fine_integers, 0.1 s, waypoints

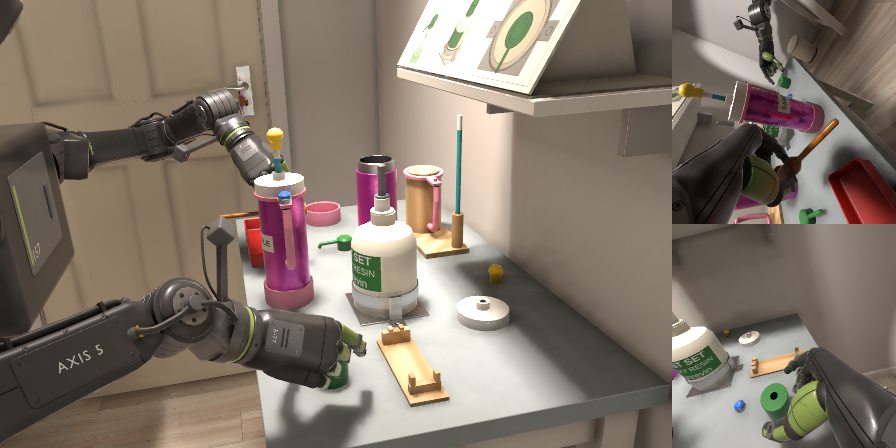R 469 -251 59, 31 67 -67, 91 -42 0, 51, tips 15 1 125, 15 92 126, 6 44 74, -10 40 66, -21 39 60. L 461 136 120, 48 3 -88, -11 99 -3, 9, tips 16 -29 124, 18 -62 125, 6 -45 62, -10 -43 56, -22 -41 51. Base. Camera 382 -857 446, 17 92 -34, 98 -20 -5
46922,-25141,5937,-21357,-13596,-9400,5142,1478,134,12468,1506,9182,12563,589,4369,7405,-987,4033,6577,-2140,3881,5959,46136,13650,12011,-1629,26331,-60,937,1629,-2926,12389,1762,-6201,12524,601,-4525,6235,-994,-4336,5575,-2162,-4133,5113,0,0,0

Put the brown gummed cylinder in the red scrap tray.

46899,-25223,5969,-21365,-13545,-9364,5108,1558,146,12472,1444,9196,12559,583,4384,7374,-995,4045,6510,-2081,3955,5957,43990,15369,13474,-3436,26427,814,0,1846,-4950,11719,1862,-4268,11760,603,-4445,6288,-1008,-4365,5548,-2088,-4047,5198,-11,11,0
